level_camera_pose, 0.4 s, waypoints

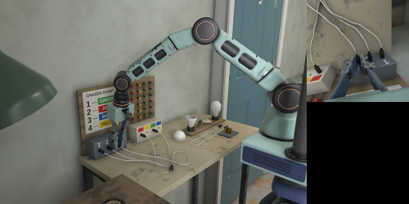R -155 468 1022, -13 98 14, -71 1 -70, 18. Base. Camera 523, 0 27 96, 100 1 0
R461617505487598514429501430018 B500500500

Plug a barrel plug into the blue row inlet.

R462616505487598514429501429024
